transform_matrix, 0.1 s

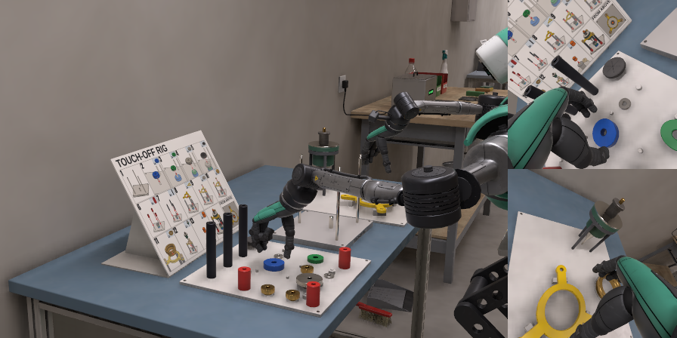R 487 -262 137, 0 0 -100, 83 -56 0, 96, tips 15 -12 123, 21 106 124, 4 106 125, -13 107 122, -28 104 102. L 542 316 46, 0 1 -100, -99 17 0, 57, tips 15 -11 124, 24 -83 126, 6 -83 125, -10 -40 66, -22 -39 60. Base. Camera -88 1592 587, 46 -86 -24, -88 -47 1
right matrix: 0.556 0.831 -0.003 0.487 0.831 -0.556 -0.005 -0.262 -0.005 0.000 -1.000 0.137; gripper: 0.096; thumb: 0.015 -0.012 0.123; index: 0.021 0.106 0.124; middle: 0.004 0.106 0.125; ring: -0.013 0.107 0.122; little: -0.028 0.104 0.102
left matrix: -0.170 -0.985 -0.001 0.542 -0.985 0.170 0.008 0.316 -0.008 0.002 -1.000 0.046; gripper: 0.057; thumb: 0.015 -0.011 0.124; index: 0.024 -0.083 0.126; middle: 0.006 -0.083 0.125; ring: -0.010 -0.040 0.066; little: -0.022 -0.039 0.060
base: 0.000 0.000 0.000

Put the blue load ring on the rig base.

right matrix: 0.555 0.832 -0.002 0.487 0.832 -0.555 -0.005 -0.262 -0.005 0.001 -1.000 0.137
left matrix: -0.170 -0.985 0.001 0.542 -0.985 0.170 0.009 0.316 -0.009 0.001 -1.000 0.025; gripper: 0.058; thumb: 0.015 -0.010 0.124; middle: 0.007 -0.083 0.125; ring: -0.010 -0.040 0.065; little: -0.021 -0.039 0.060
